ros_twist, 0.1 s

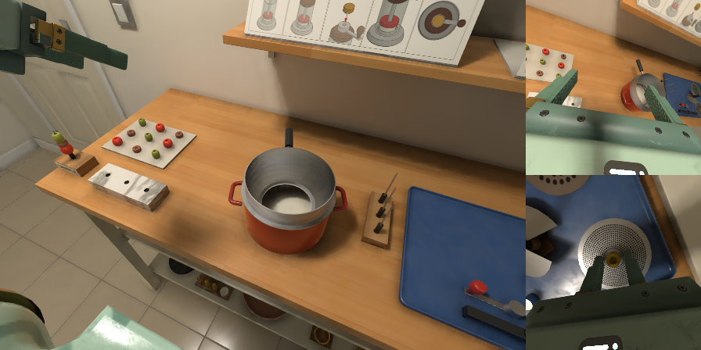R 429 -524 906, 26 -8 -96, -31 -95 -1, 33. L 371 403 1245, 77 -22 -60, -11 -97 21, 110. Base. Camera 133 32 1392, 63 28 -73, 40 -92 0

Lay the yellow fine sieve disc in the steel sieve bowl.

right_twist: {linear: {x: 0.001, y: -0.002, z: -0.006}, angular: {x: 0.00, y: 0.00, z: 0.00}}
right_gripper: {position: 0.033}
left_twist: {linear: {x: 0.000, y: 0.000, z: 0.000}, angular: {x: 0.00, y: 0.00, z: 0.00}}
left_gripper: {position: 0.110}
cmd_vel: {linear: {x: 0.000, y: 0.000}, angular: {z: 0.00}}
